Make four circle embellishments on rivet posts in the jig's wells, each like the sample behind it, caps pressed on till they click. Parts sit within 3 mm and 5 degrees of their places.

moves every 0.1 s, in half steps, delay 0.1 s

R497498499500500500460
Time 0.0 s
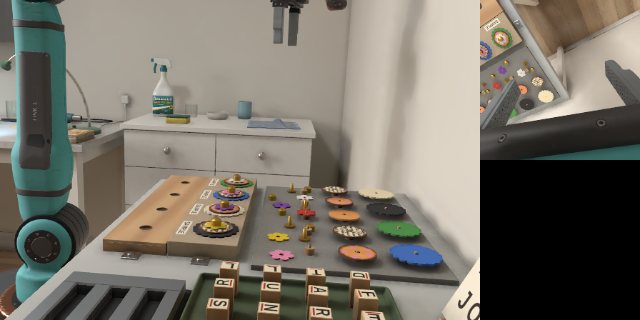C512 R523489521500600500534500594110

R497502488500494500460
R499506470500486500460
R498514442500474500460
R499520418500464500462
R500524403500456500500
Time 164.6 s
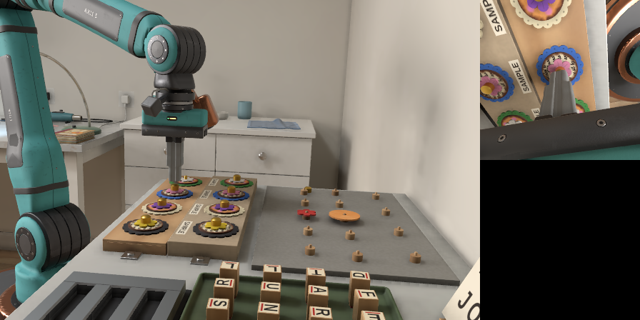C512 R471554460500600500400500509000

R498524501
R498526501
R498534501
R498534501
hold
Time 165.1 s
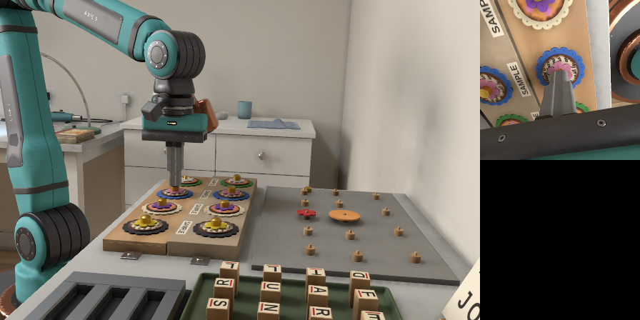C512 R471556460500600500400500509000

hold
hold
R498494501
R501462504
R523456510
R549462519500502500525
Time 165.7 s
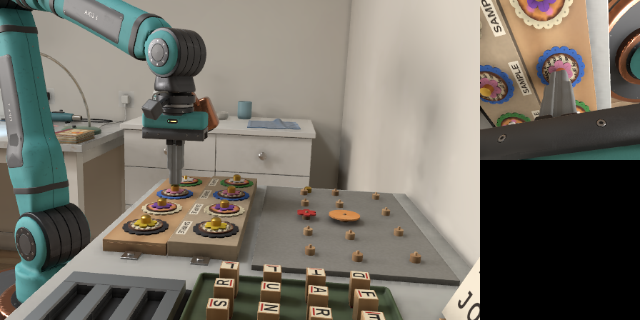C512 R471554460500600500400500509000

R584482531500504500500
R608494538
R626498544500504500500
R632498548500504500500
R634498549499506498500
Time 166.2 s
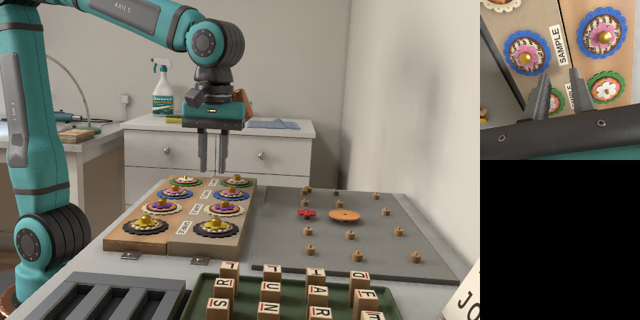C512 R487551465499600500401499511025

R636496549501506497500
R638496548501506497500
R636498549
R628506545502504499500
R616516542501504497500
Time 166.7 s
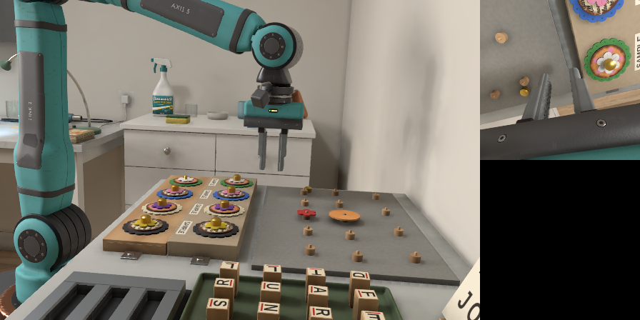C512 R516551475499600500401499515025

R595530533
R571540525499504498500
R540534514
hold
hold
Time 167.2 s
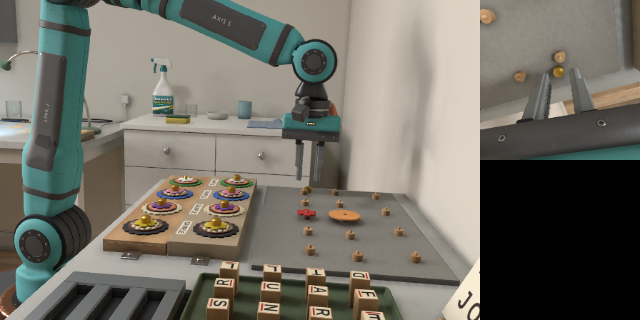C512 R535558481499600500402499518025

hold
R497514499
R497528499
R498532501
R498522501
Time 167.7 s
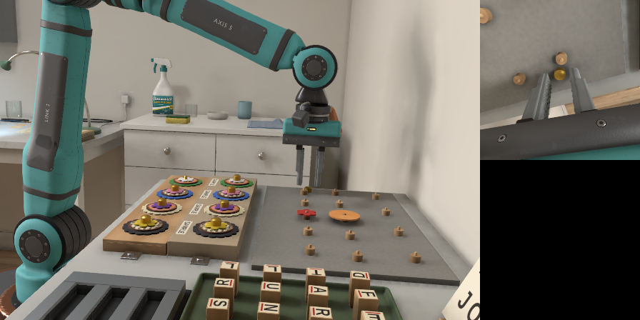C512 R535561481500600500402500518025

hold
hold
hold
R498498501500500500485
hold
hold
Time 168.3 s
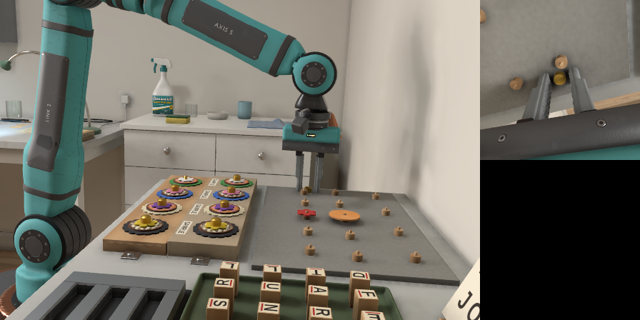C512 R535563481500600500402500518015

hold
R497498499500500500496
R497498499500500500505
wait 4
R498478501
R496458500
R475436502500498500500
R448432499
